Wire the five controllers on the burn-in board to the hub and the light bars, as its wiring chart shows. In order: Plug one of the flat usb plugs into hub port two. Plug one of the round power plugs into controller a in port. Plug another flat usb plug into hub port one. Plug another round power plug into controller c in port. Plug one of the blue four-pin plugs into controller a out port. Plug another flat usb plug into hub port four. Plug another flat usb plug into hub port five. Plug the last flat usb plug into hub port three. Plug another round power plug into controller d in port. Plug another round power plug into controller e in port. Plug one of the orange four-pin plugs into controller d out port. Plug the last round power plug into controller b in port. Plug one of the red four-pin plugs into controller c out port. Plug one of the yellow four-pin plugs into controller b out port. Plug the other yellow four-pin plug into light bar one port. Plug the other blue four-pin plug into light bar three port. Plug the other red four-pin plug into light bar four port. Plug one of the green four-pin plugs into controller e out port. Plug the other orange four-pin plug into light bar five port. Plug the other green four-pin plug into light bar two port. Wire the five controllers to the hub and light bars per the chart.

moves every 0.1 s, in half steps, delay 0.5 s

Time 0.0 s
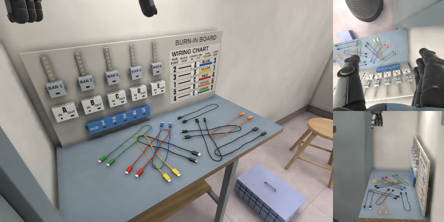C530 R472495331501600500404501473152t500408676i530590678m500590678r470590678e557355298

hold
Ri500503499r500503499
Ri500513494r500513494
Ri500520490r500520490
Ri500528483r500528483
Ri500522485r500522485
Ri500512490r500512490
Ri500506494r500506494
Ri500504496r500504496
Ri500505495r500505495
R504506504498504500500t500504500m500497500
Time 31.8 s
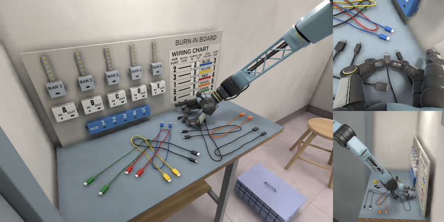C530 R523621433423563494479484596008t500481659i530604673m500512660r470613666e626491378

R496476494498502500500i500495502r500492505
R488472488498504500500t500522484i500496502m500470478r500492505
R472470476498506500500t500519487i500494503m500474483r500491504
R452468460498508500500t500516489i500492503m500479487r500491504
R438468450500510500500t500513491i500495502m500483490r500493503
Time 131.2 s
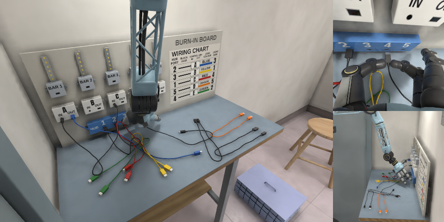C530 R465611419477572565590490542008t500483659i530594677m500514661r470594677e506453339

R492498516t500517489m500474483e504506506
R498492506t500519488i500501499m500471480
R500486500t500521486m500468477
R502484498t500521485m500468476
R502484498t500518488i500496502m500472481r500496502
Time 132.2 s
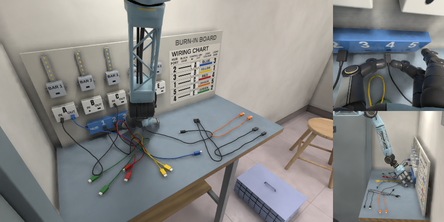C530 R463616422478572566590489542008t500484659i530595676m500515662r470595676e505460338

R510498484
R508492488i500501499r500502499
R504486496
R502482498
R500480498
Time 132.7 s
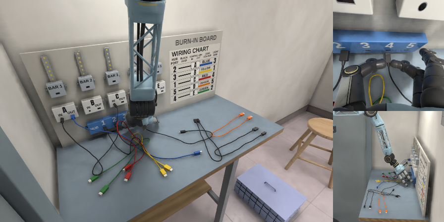C530 R463614421478572566590489542008t500483659i530591677m500514662r470591678e505458338

R500484498
R500490500
R500494502
hold
hold
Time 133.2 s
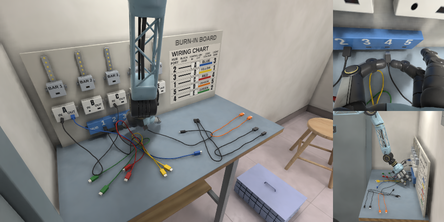C530 R465612419478572566590489542008t500483659i530593676m500514662r470594676e505455338

R500500500
hold
hold
R498500504498498500500
R496500510498498502500
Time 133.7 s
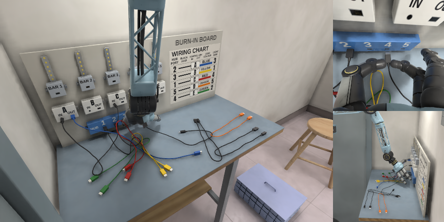C530 R465610419478572566590489542008t500483659i530594676m500514662r470594676e506452338

R496500512
R496500508
R494498506500498500500
R496500506
R496500508
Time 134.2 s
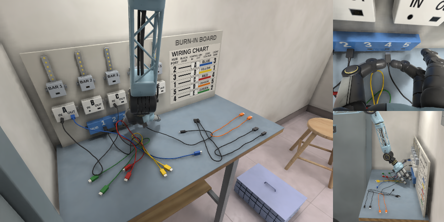C530 R465610419478572566590490542008t500483659i530594676m500514662r470594676e506452339

R496500508t500515491i500501500m500476485
R496500508t500517489m500473482
Rt500519487m500470479
Rt500521486m500467476
Rt500523484m500465473
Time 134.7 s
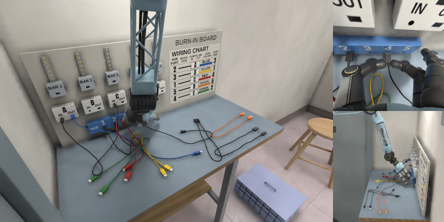C530 R464610421477572565590490543008t500483659i530594676m500515662r470594676e507453340

Rt500523483m500463471
hold
R496500508
R496500512
R494500516
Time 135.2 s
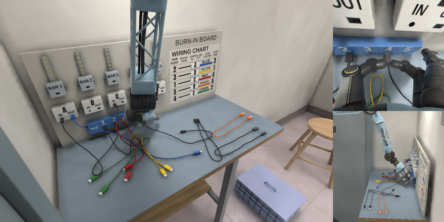C530 R463610422476572565590491543008t500484659i530595676m500515662r470594676e507453340

R494500518
R492500518
hold
R496500512500500502500
hold
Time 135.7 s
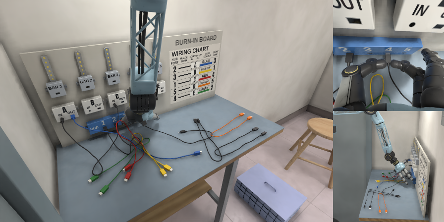C530 R463610422476572565590491543008t500484659i530595676m500515662r470594676e507454340

hold
R498500506
R498500500t500518488m500471480
R500500500t500507497m500489495
Rt500499500m500499500
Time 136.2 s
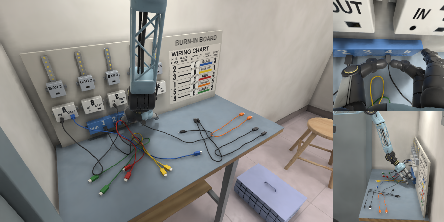C530 R462610423476573565590491543008t500484659i530595676m500515661r470594676e507454341

Rm500501500
Rt500499500
Rt500498500m500502500
R500500500t500496500m500504500
Rt500495500m500505500
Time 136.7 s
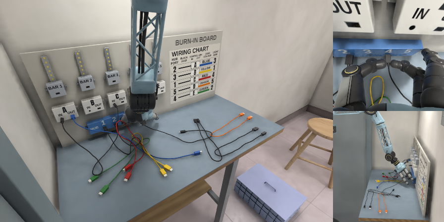C530 R463610423476572565590491543008t500483659i530595676m500514662r470594676e508454341

Rt500497499i500512494m500503499r500513494
Rt500499499i500517491m500501499r500520489
R502500498i500517490r500523486
R506498490t500497499i500516489m500503499r500515489
R512496480i500514489r500511491e498488496
R520496466r500507494e500480496
R528496456t500499500i500506495m500501500e502478498
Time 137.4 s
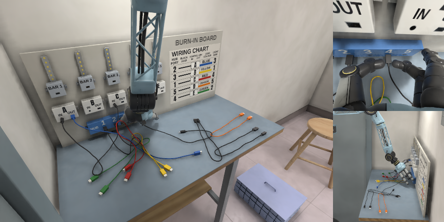C530 R462610423476572565590491543017t500479659i530597675m500519661r470597675e508454341

R532494448r500503498e502476498
R534494442e502472496
R534492442e502474496
R538494444500498500500e506474500
R542488454498496502500e518470512
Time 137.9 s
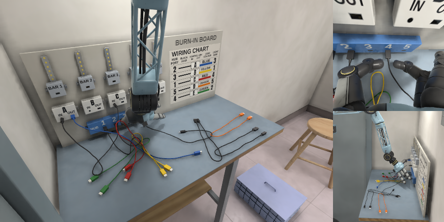C530 R465609418476572565590491543022t500476658i530622659m500522660r470622659e508451340

R546480468494494504500e532464524
R556474490490490506500e554456542
R564468510488484508500e578454560
R570474522486482508500e590458566
R572486528484482510500e590476564
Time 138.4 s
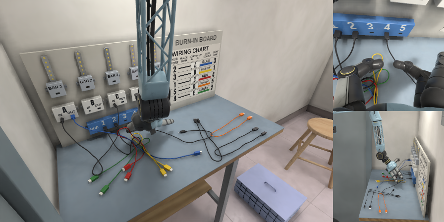C530 R474608404475572565589491544023t500476658i530624657m500522660r470625657e509445340

R572498530482480510500e594486564
R570508532482480508500e594498562
R568522532484482508500e584514556
R562534530484482508500e584532556
R548542524486484506500e586538554
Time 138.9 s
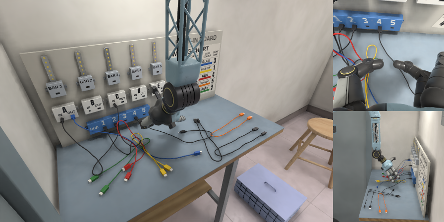C530 R489601401465576556585500553023t500476658i530624657m500522660r470625657e523434351

R536546520490490504500
R522538514494494502500
R510526506
R502514502
R502508500r500502498
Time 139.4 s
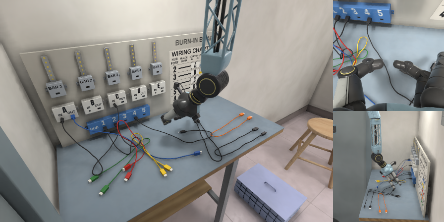C530 R506605408452579538575514565023t500476658i530624657m500522660r470625657e545435366

R506504502
R514504506
R522502508r500499500
R526500510
R526498510r500498502
